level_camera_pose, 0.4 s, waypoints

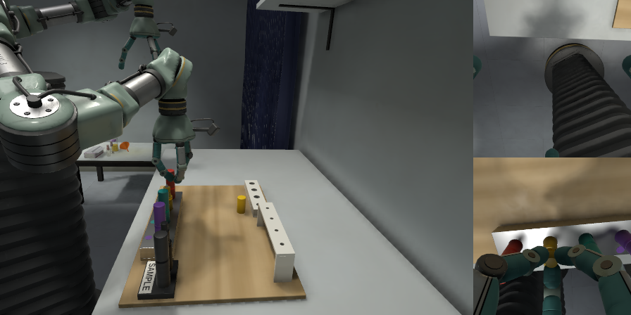R -133 270 623, 1 100 0, -50 1 -87, 7, tips 0 -12 146, 9 6 146, -10 6 146. L -302 39 1012, 0 100 0, 61 0 -79, 142, tips 0 82 147, 71 -41 147, -71 -41 147. Base. Camera 400, 1 33 94, 100 -4 0
R467567406501600500450501413007t500500500i500500500m500500500 L425510503500600500561500421142t500500500i500500500m500500500 B500500500

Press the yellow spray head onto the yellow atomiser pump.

R461564407500600500454500411000t500511495i486491491m513492492
